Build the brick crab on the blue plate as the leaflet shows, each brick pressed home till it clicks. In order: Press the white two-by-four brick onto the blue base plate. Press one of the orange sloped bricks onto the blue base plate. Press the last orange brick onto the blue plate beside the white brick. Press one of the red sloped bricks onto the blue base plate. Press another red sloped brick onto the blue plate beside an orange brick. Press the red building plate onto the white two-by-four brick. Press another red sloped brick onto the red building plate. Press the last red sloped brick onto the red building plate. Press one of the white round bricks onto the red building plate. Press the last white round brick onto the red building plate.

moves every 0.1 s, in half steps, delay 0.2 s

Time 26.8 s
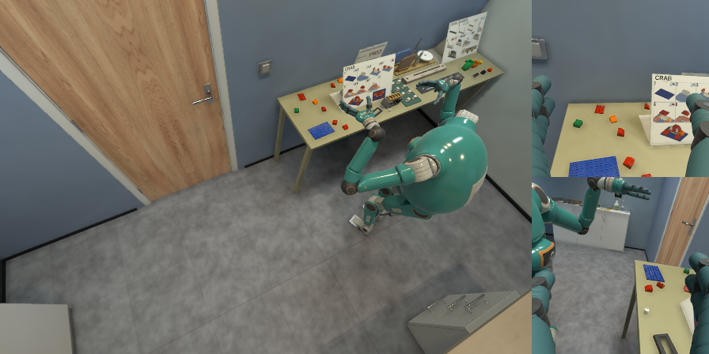C561 R754750532413507451451480585126t500425646i512574647m488574647e821810526 L629728487475507597597493525126t500575645i512426647m488426647e626786393

hold
R500492500e516486496 L500490498e498484488
R502474498502500502500e538460490 L502470496502500502500e498454468
R504456496e546438486 L504450494e500430456
R504448496502500502500e542430488 L504444496502500502500e504420458
R502448498e534432492 L504446498e508422464
R500456500e526438490 L500458502e512434470
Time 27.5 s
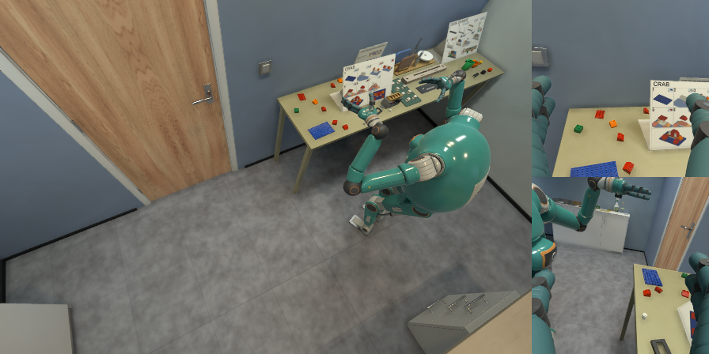C561 R754741532413506451451478584126t500425646i512574647m488574647e829798524 L630717486475505597597494525126t500575645i512426647m488426647e626772386

R498472502498500498500e522446484 L496476504498500498500e520448470
R496494506496500496500e518464482 L494502506496500498500e520468472
R496506504e512486488 L494514506496500498500e510490484
Le500500496
hold
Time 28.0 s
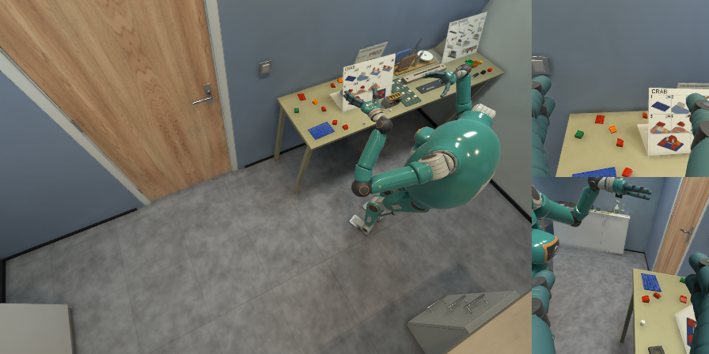C561 R754735532413506451451480585126t500425646i512574647m488574647e835787521 L629713487475507597597494525126t500575645i512426647m488426647e630760379

hold
hold
hold
R496498498502498500500
R488496494506494498500
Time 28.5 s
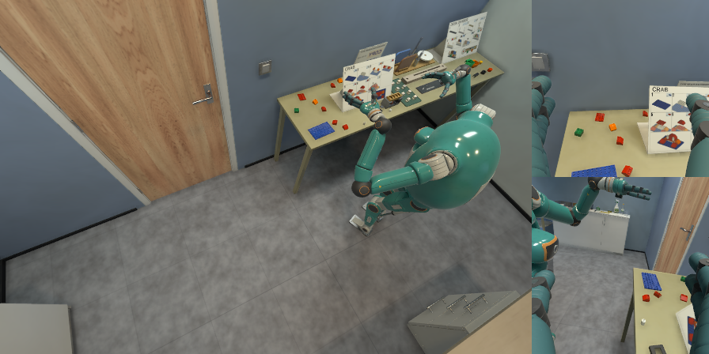C561 R754735532413506451451480585126t500425646i512574647m488574647e835787521 L629713487475507597597493525126t500575645i512426647m488426647e630760379

R482494490508492498500
R478494486512488496500 L500500500
R474494480514486496500
R470492476518484494500
R468492474520480494500e480460546
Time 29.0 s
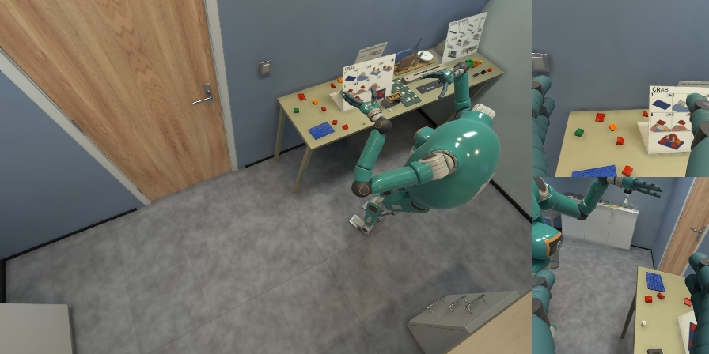C561 R749734529418513444443475578126t500425646i512574647m488574647e832783528 L629713487475507597596493525126t500575645i512426647m488426647e630760379

R466492472524478492500e480452550
R466494470526478490500e476446550
R468496470530478488500e474440550
R472498472532478488500e476430550
R476500474534480486500e478424546
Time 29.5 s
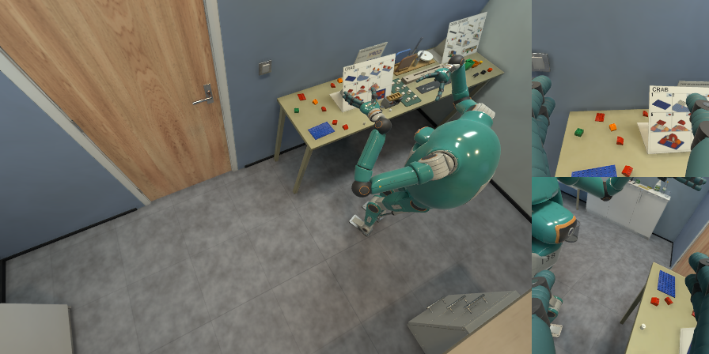C561 R741733522431531435428465560126t500425646i512574647m488574647e827773538 L629713487475507597596493525126t500575645i512426647m488426647e630760379

R480502478536480486500e480416542
R484502484538482484500e484408534
R490504492536484482500e488406526
R496500498538486482500e492400520
R504504508538490482500e502402510
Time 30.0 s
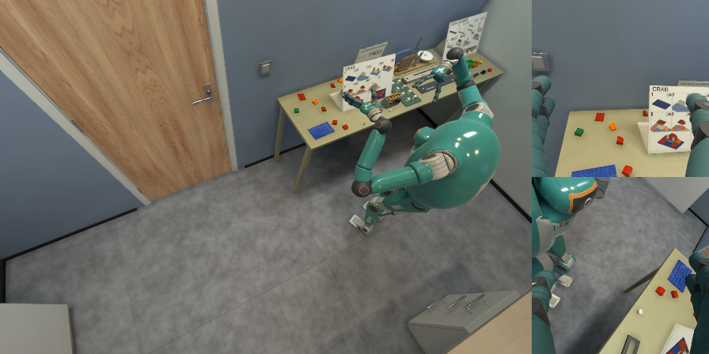C561 R735734516452564440413462530126t500425646i512574647m488574647e820746551 L629712487475507597597494525126t500575645i512426647m488426647e630760379

R510500518538494484500e512402498
R518494526536498484500e518402488
R526490532534502484500e524410480
R532488536532504484500e528418474
R538480540530506486500e538422464 Le500498498
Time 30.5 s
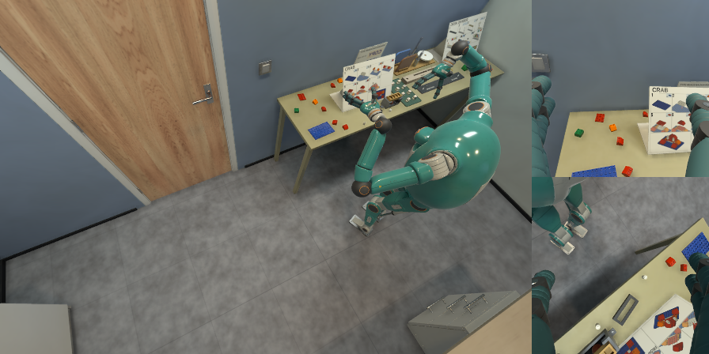C561 R739735522467587464406470513126t500425646i512574647m488574647e823720551 L629713487475507597596493525126t500575645i512426647m488426647e630760379

R546482542526510488500e544436458
R552476542522512492500e552448452
R556478538518514492500e550460452
R558478535516514494500e550472450
R558480531512514498500
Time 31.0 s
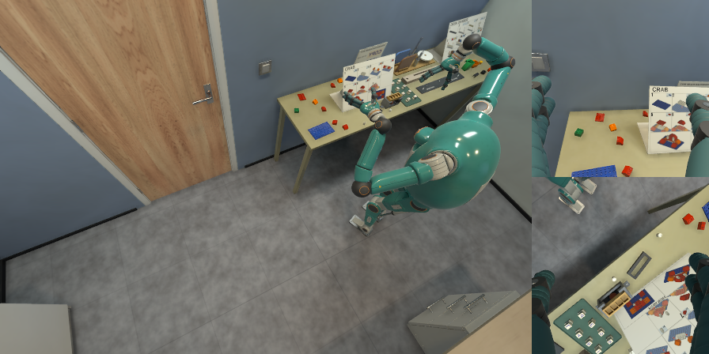C561 R752729533474596488404476516126t500425646i512574647m488574647e835704539 L629713487475507597597493525126t500575645i512426647m488426647e630760379

R560484527508514500500
R560486523506514502500e548502454
R558490517504512502500e544512460
R554494514502512504500e540518462
R550500512500510504500e536522464
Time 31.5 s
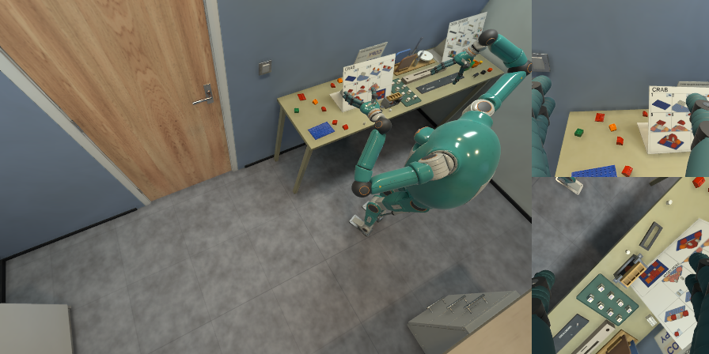C561 R768725540473596499407474526126t500425646i512574647m488574647e849703526 L629713487475507597597494525126t500575645i512426647m488426647e630760379

R542500508498508506500e530524470
R536504506498506506500e526524474
R532504506498506506500e522524478
R526506504498504506500e518522482
R520506502496502504500e514518486
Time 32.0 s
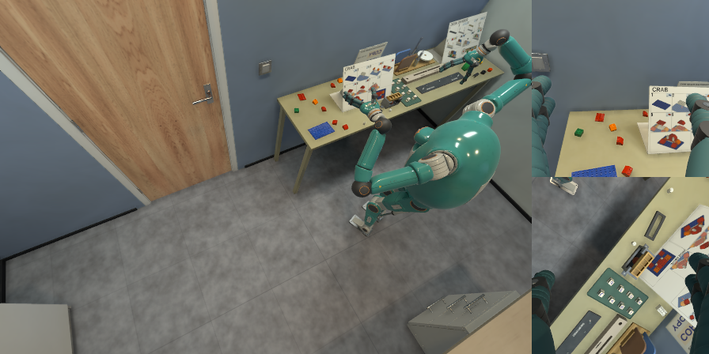C561 R778725543468595500411470533126t500425646i512574647m488574647e856708519 L629713487475507597597493525126t500575645i512426647m488426647e630760379

R516504500498502502500e508514490
R510504500498502502500e506512494
hold
hold
hold
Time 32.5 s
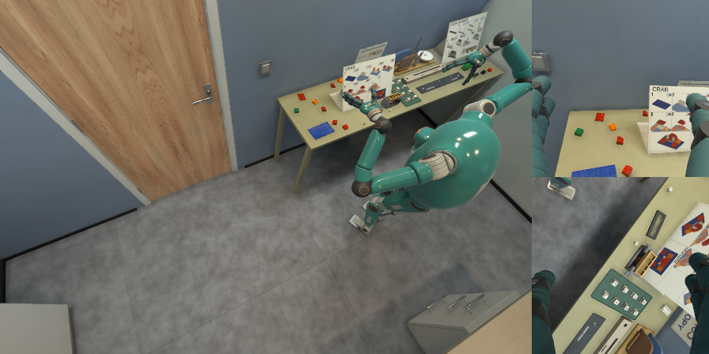C561 R783726543464593499413467536126t500425646i512574647m488574647e859713515 L629712487475507597597494525126t500575645i512426647m488426647e630760379

R500500500
hold
B501500500
B507501500
B517501500
B527502500
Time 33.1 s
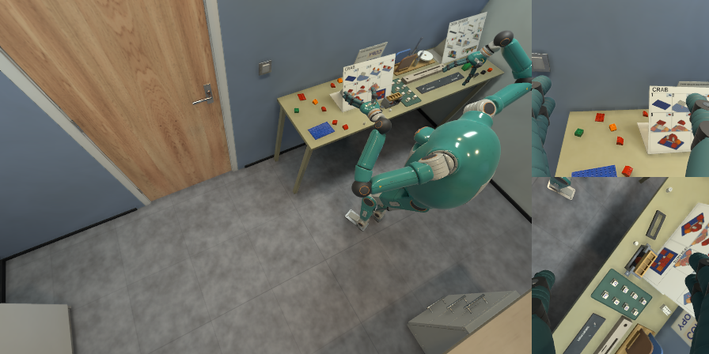C561 R783726543464593499413467536126t500425646i512574647m488574647e858712516 L628713487475507597597494525126t500575645i512426647m488426647e629760379

B537503500
B546504500
B554504500
B560504500
B564505500
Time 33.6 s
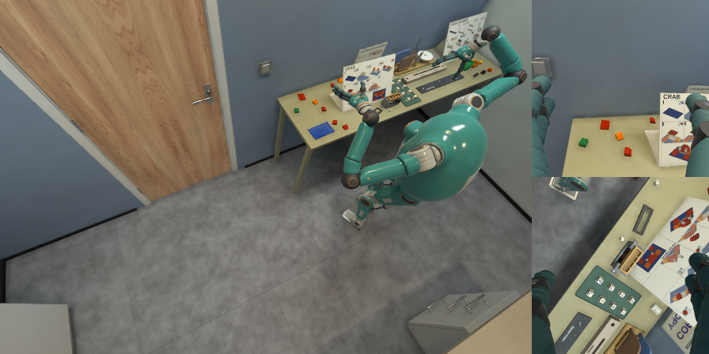C561 R767726558464593499413467536126t500425646i512574647m488574647e843713530 L612713502475507597596493525126t500575645i512426647m488426647e613760394

B566505500
B567505500
B567505500
B565505500
B561505500
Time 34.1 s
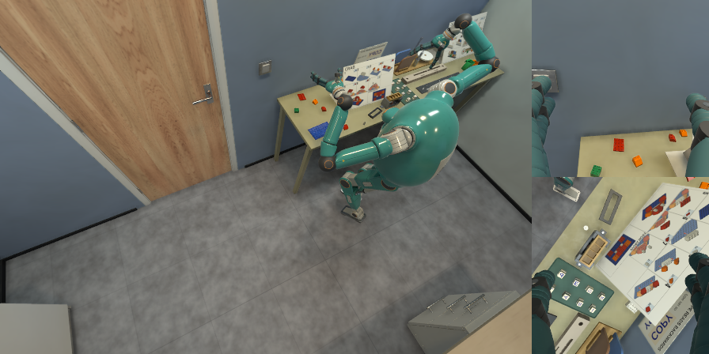C561 R740727582465593499412467536126t500425646i512574647m488574647e816712555 L586713526475507597597493525126t500575645i512426647m488426647e587760418

B555504500
B548504500
B540503500
B531502500
B521501500
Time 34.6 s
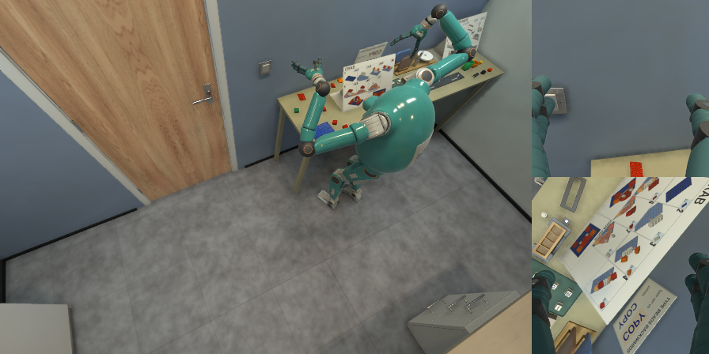C561 R718727602465594498412468536126t500425646i512574647m488574647e795712574 L564713546475507597597493525126t500575645i512426647m488426647e565760437

B510501500
hold
hold
hold
hold
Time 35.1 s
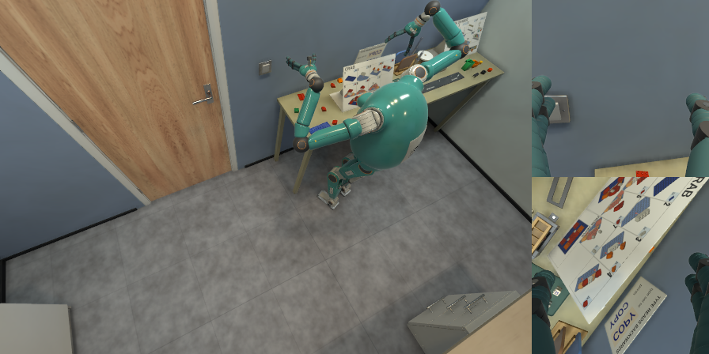C561 R714726605465594498412467536126t500425646i512574647m488574647e791712578 L560713549475507597597493525126t500575645i512426647m488426647e561760441

hold
hold
hold
R504508510500498500500t500505500i500495500m500495500
R506520524500494498500t500512500i500488500m500488500
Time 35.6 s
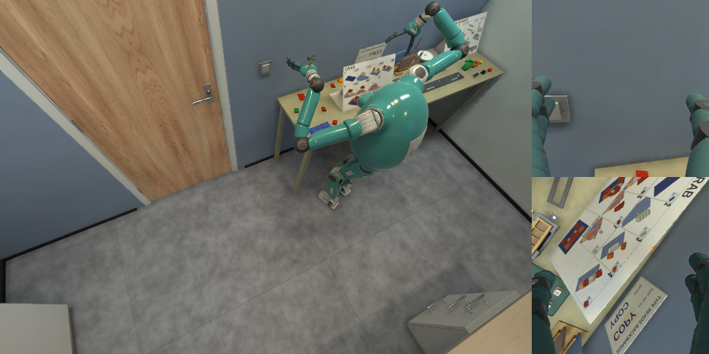C561 R714727605465594498412467536126t500425646i512574647m488574647e791712578 L560713549475507597597493525126t500575645i512426647m488426647e561760441

R510536540500490496500
R516548554500486494500t500510499i500490499m500490499
R527558566500484494500t500507500i500489500m500489500
R535564574502484494500t500506500i500489500m500489500
R545566574502484494500t500505500i500488500m500488500
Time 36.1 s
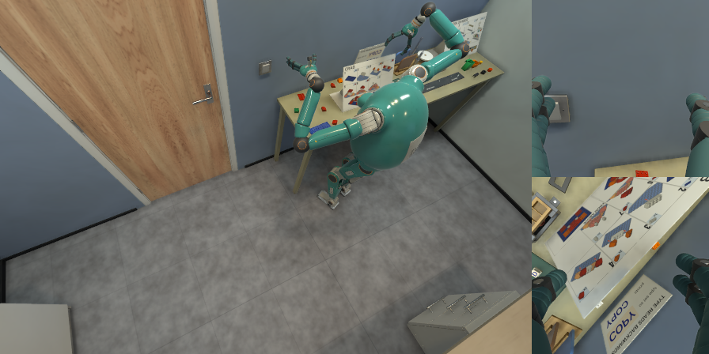C561 R718737617468595495408471527101t500440646i512558647m488558647e790712578 L560713549475507597597493525126t500575645i512426647m488426647e561760441

R549566568504484494500t500506500i500489500m500489500e498504506
R545570566506484496500t500507500i500488500m500488500e496506508
R539576564508482496500t500508500i500488500m500488500
R535584560508478498500t500509500i500488500m500488500
R532584556510474500500t500509500i500489500m500489500
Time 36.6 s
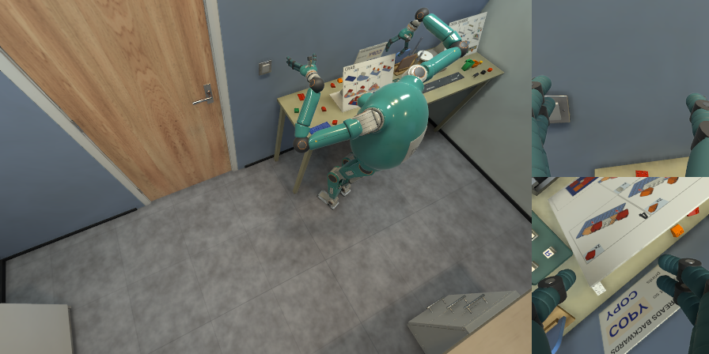C561 R730756636473596493404474511075t500449646i512541647m488541647e789712580 L560713550475507597596493525126t500575645i512426647m488426647e561760441

R534586552510472498500t500509500i500495500m500495500
R532588550510470496500t500509500i500496500m500496500
R520590552512470488500t500511500
R508590554512474480500t500503499i500496499m500496499
R494590554510480474500t500512497i500488497m500488497
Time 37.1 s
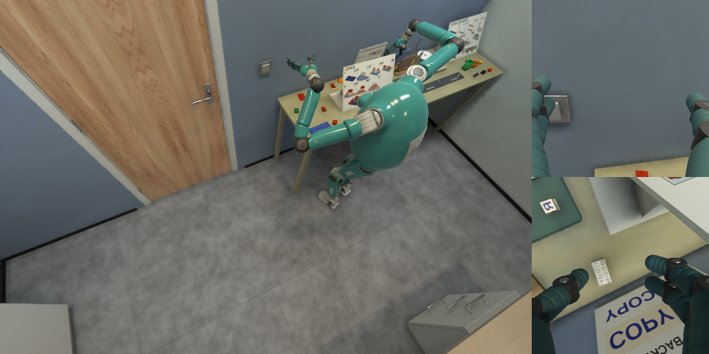C561 R738780651479598495404478484051t500463646i512531647m488531647e783710588 L560713549475507597597493525126t500575645i512426647m488426647e561760441

R486588550508486474500t500502500i500499500m500499500
R484580536506490478500t500510498i500495499m500495499
R490568522504494486500t500499501i500506501m500506501
R494546510i500504501m500504501
R498528502502500498500
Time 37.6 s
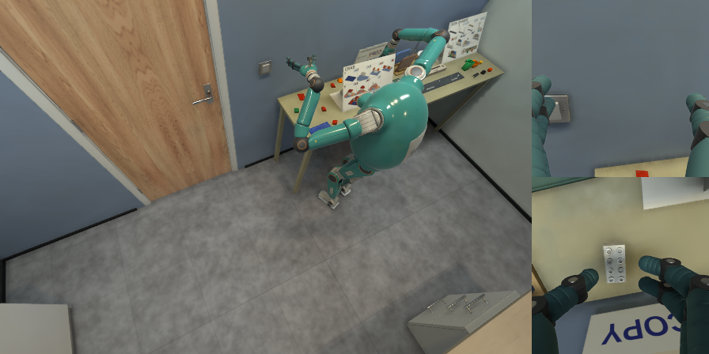C561 R736803662499600499405499470036t500472644i512525646m488525646e767710603 L560713550475507597596493525126t500575645i512426647m488426647e561760441

R498512500
hold
R500500500
hold
R502504500
R506522506500502500500
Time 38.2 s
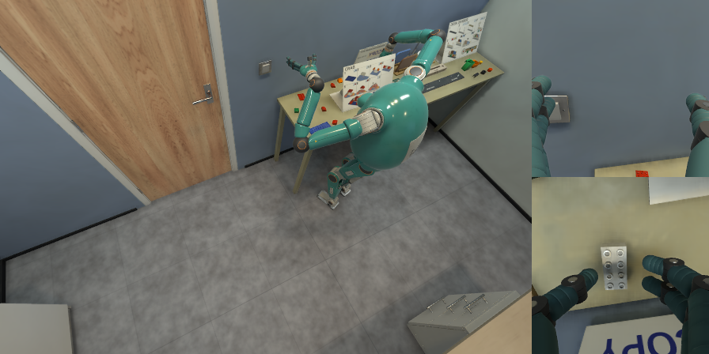C561 R736807662500600500405500470043t500469645i512529647m488529647e766711605 L560713549475507597597493525126t500575645i512426647m488426647e561760441

R510542510
R508544508500502500500
R504536504
R500524500
R500516500
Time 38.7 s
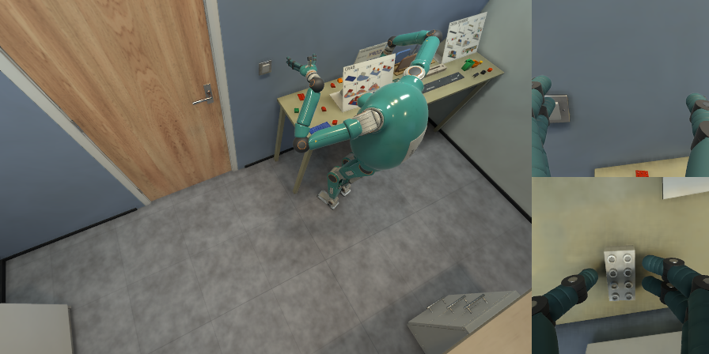C561 R738815664500600500404500472043t500469645i512529647m488529647e762714608 L560713550475507597597493525126t500575645i512426647m488426647e561760441

R500508500
hold
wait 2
Rt500501500i500499500m500499500
Rt500507499i500494499m500494499
Rt500503500i500496500m500496500
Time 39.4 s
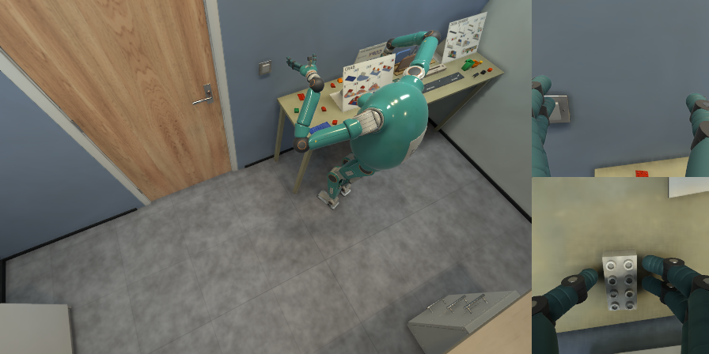C561 R738818664500600500404500472043t500469645i512529647m488529647e761715609 L560713549475507597597493525126t500575645i512426647m488426647e561760441

Rt500509500i500495500m500495500
Rt500503500i500496500m500496500
Rt500504500i500495500m500495500
Rt500499500i500495500m500495500
Rt500512497i500492498m500492498
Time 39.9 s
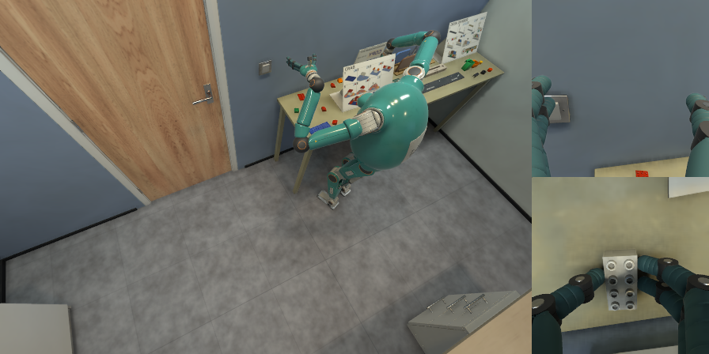C561 R738818664500600500404500472030t500476645i512523647m488523647e761715609 L560713549475507597597493525126t500575645i512426647m488426647e561760441

Rt500523490i500485494m500485494
Rt500529487i500481492m500481492
Rt500525489i500483493m500483493
Ri500482493m500482493
Rt500523491i500482494m500482494
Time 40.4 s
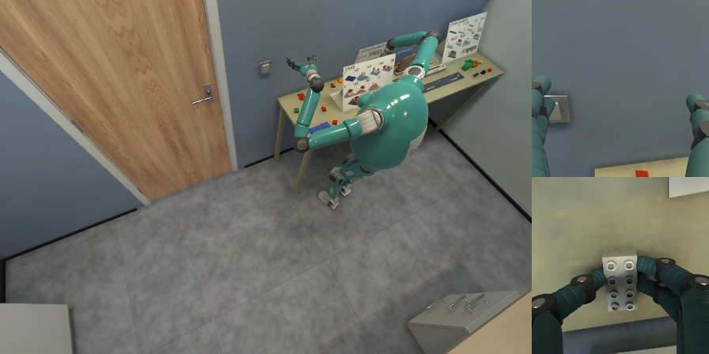C561 R738818664500600500404500472026t500479644i512522646m488522646e761715609 L560713549475507597597493525126t500575645i512426647m488426647e561760441

hold
R500498500
R500494500t500522491
R500486500t500521491i500483494m500483494
R502470498500498502500t500520492
R502450494500496504500
R504422484500490510500
R506402474500484516500i500484495m500484495
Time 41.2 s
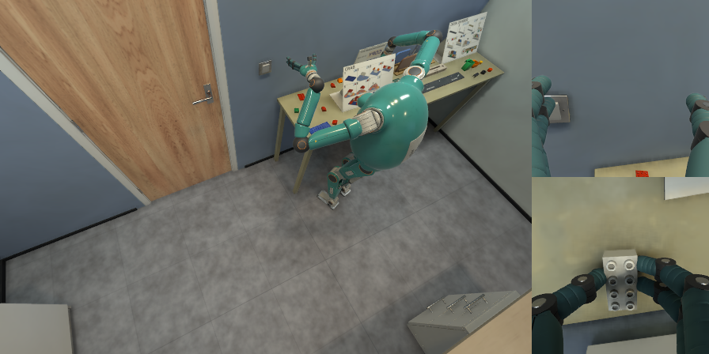C561 R738811663499600500405499470026t500479645i512522646m488522646e765713606 L560713550475507597597493525126t500575645i512426647m488426647e561760441

R502396468500478522500
R492398466498474524500t500519493
R476400466496472524500
R462402470492470522500e520502480
R450408472490470518500
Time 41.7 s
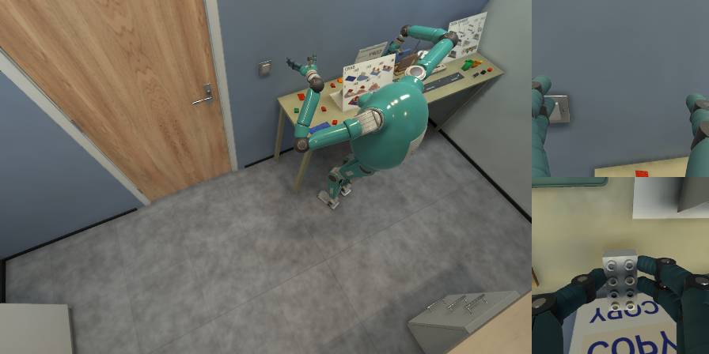C561 R736784655480598498415481451026t500479645i512522646m488522646e779708592 L560713549475507597597493525126t500575645i512426647m488426647e561760441

R440412475488472514500
R434420473486472512500
R428420473486472512500
R426426467486472510500
R426430461486472510500
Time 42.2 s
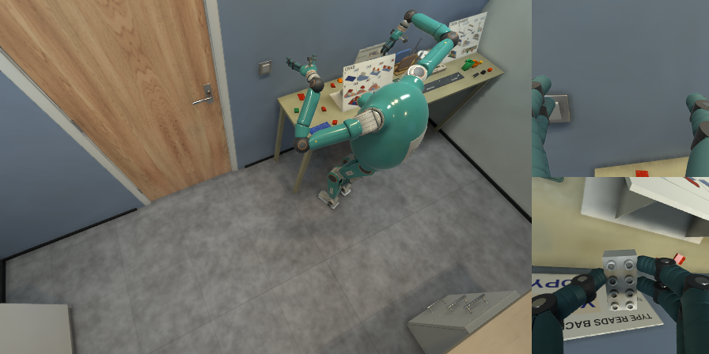C561 R721762648469594482433466435026t500479645i512522646m488522646e778708593 L560713550475507597596493525126t500575645i512426647m488426647e561760441

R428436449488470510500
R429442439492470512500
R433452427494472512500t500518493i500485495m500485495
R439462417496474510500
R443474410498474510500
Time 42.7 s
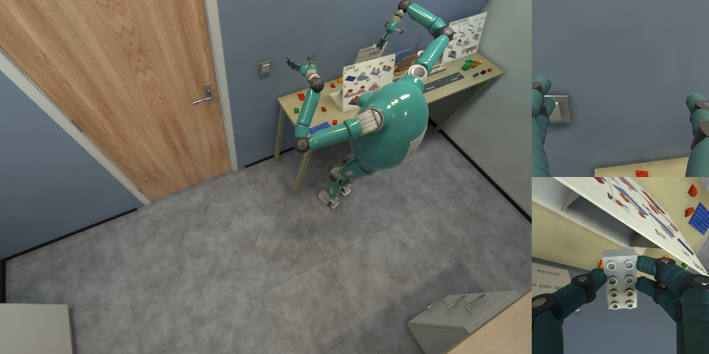C561 R700743631468587464459453422026t500479645i512522646m488522646e770704599 L560713550475507597596493525126t500575645i512426647m488426647e561760441

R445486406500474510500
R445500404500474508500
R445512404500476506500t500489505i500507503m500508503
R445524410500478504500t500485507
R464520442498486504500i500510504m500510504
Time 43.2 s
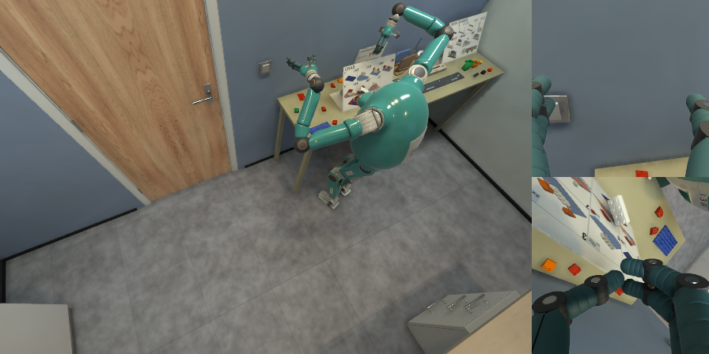C561 R685741605472585456482451415000t500493640i512509643m488509643e768703600 L560713549475507597597493525126t500575645i512426647m488426647e561760441

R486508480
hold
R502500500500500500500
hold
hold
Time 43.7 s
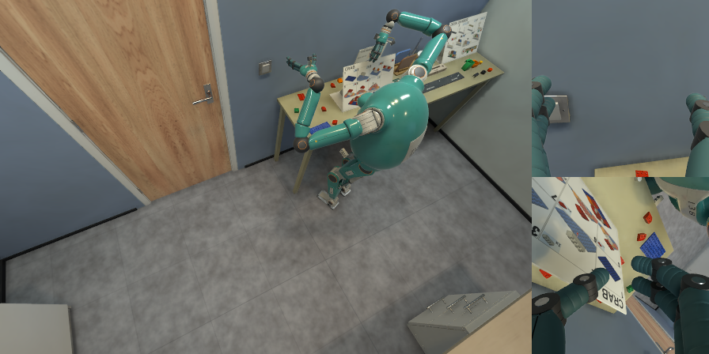C561 R680743598473585454488450414021t500480646i512519646m488519646e766702601 L560713550475507597597493525126t500575645i512426647m488426647e561760441

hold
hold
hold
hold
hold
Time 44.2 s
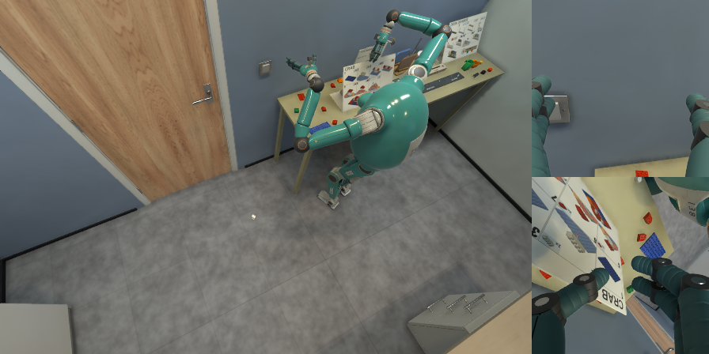C561 R680743598473585454488450414021t500480646i512519646m488519646e766702601 L560713549475507597597493525126t500575645i512426647m488426647e561760441

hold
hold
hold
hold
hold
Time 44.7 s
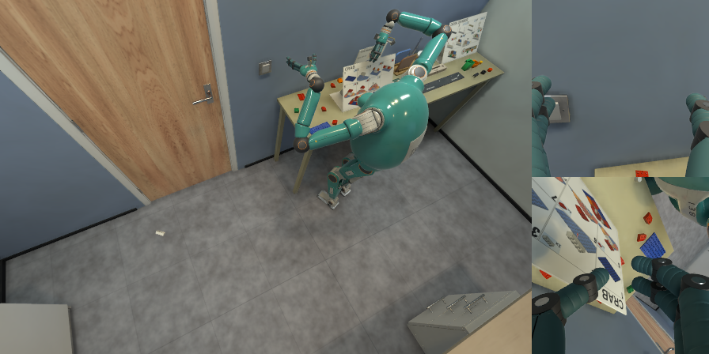C561 R680743598473585454488450414021t500480646i512519646m488519646e766702601 L560713549475507597597493525126t500575645i512426647m488426647e561760441

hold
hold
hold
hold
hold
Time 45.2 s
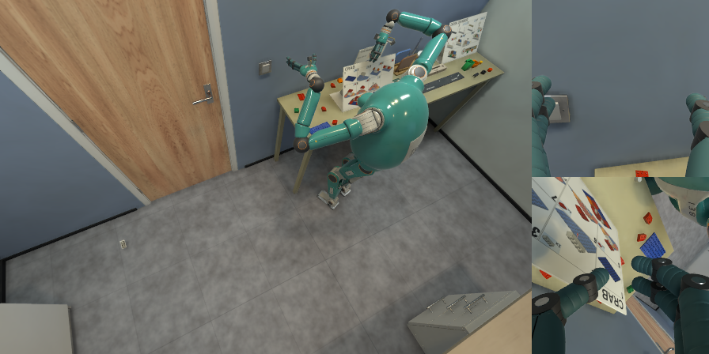C561 R680743598473585454488450414021t500480646i512519646m488519646e766702601 L560713549475507597597493525126t500575645i512426647m488426647e561760441

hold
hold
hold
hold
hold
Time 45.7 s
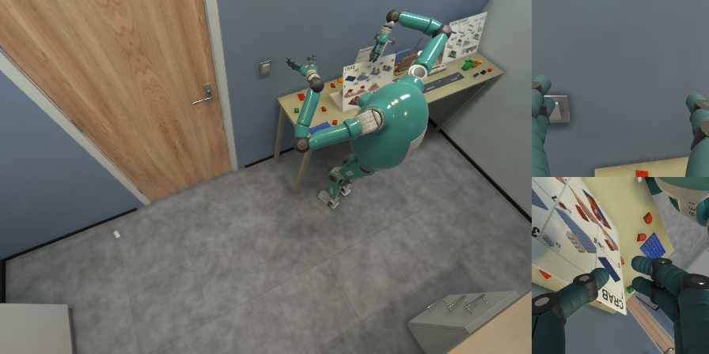C561 R680743598473585454488450414021t500480646i512519646m488519646e766702601 L560713549475507597597493525126t500575645i512426647m488426647e561760441

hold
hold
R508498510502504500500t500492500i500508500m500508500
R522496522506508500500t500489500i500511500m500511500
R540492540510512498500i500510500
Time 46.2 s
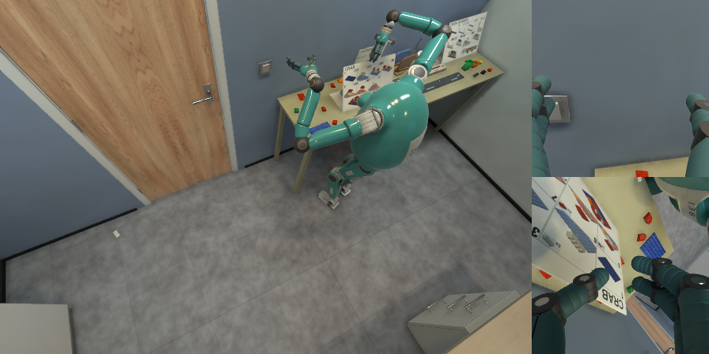C561 R680743598473585454488450414022t500480646i512519646m488519646e766702601 L560713549475507597597493525126t500575645i512426647m488426647e561760441

R556492556514516498500
R569494569516518498500
R575498577516518498500
R577506579514516498500
R575512579512512500500
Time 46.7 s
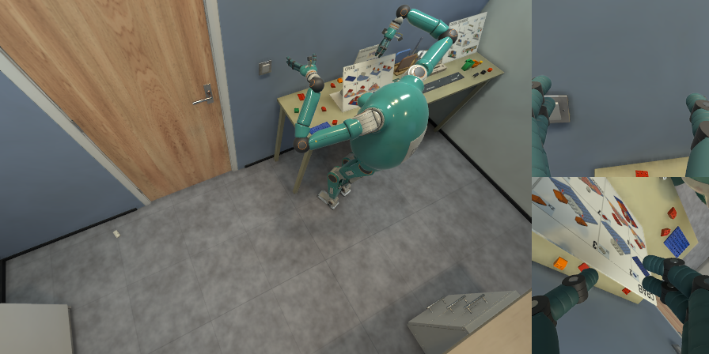C561 R696742615468590470474461412043t500469646i512530647m488530647e776705594 L560713549475507597597493525126t500575645i512426647m488426647e561760441

R573516581510512498500
R573518583510514498500
R573520581512514496500
R573520579514516496500e508508494
R573524575518518494500e510510492
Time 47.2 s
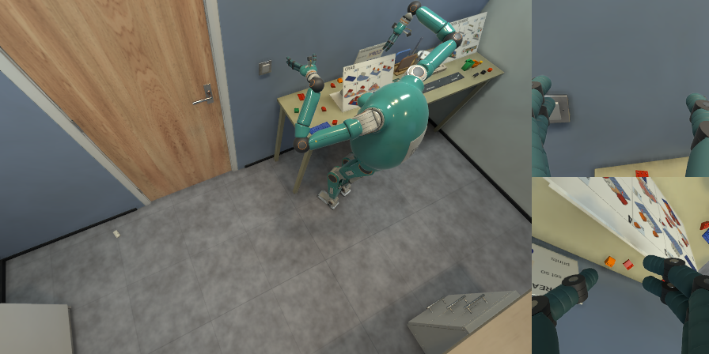C561 R716746637467593483462471412043t500469646i512530647m488530647e781706589 L560713550475507597597493525126t500575645i512426647m488426647e561760441

R575530571520518494500e512508488
R579540565522518494500
R579544559524516496500
R574544547524516496500
R566542539522514498500
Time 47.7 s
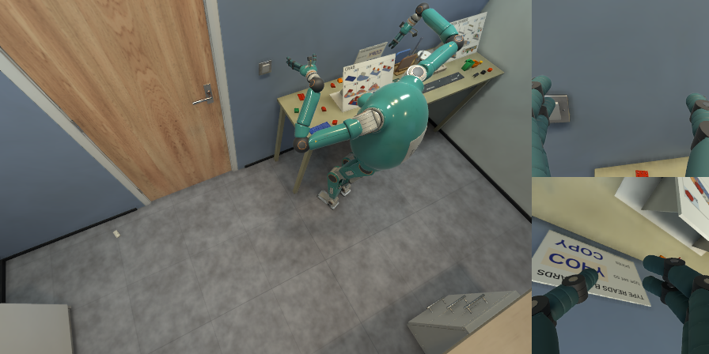C561 R737755657470595506447488416043t500469646i512530647m488530647e784708586 L560713550475507597597493525126t500575645i512426647m488426647e561760441

R548532528516510498500
R532522516510506498500
R514512506
hold
hold
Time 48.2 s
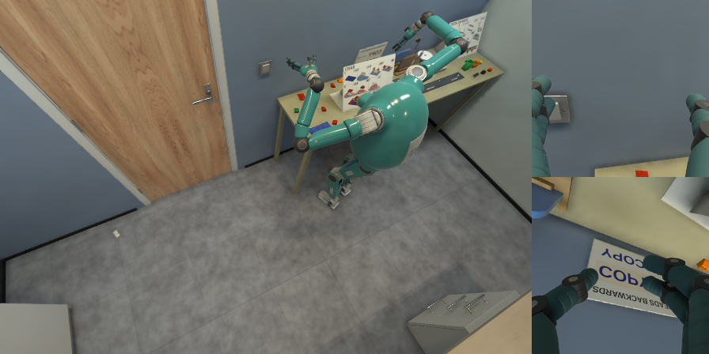C561 R749763664473594520441500420043t500469646i512530647m488530647e788709581 L560713549475507597597493525126t500575645i512426647m488426647e561760441

R496498500500506500500
R492498498498510500500
R486496494494516500500
R478494490490524500500
R472492488486530500500
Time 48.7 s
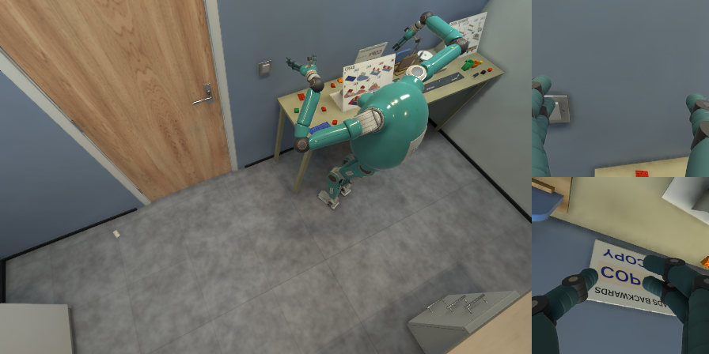C561 R747762663474594520435498424043t500469646i512530647m488530647e787709581 L560713549475507597597493525126t500575645i512426647m488426647e561760441

R466490486484532500500
R460490484484534500500
R456488480484534500500
R450488478484534502500
R446488476484534502500
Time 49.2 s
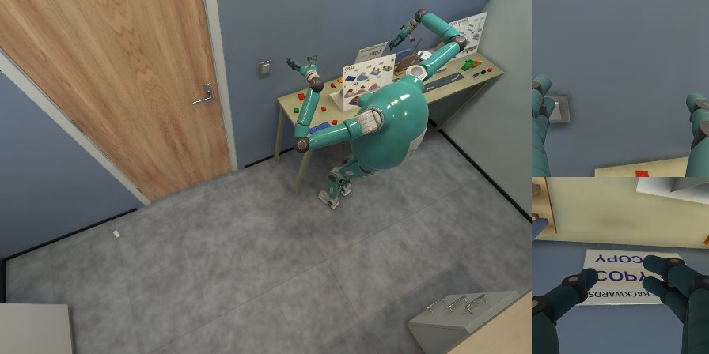C561 R738760659479597514415489448043t500469646i512530647m488530647e784707585 L560713550475507597596493525126t500575645i512426647m488426647e561760441

R444486476486534500500
R444486474486534500500
R444486474484536500500
R446486476484536500500
R448488478486534500500
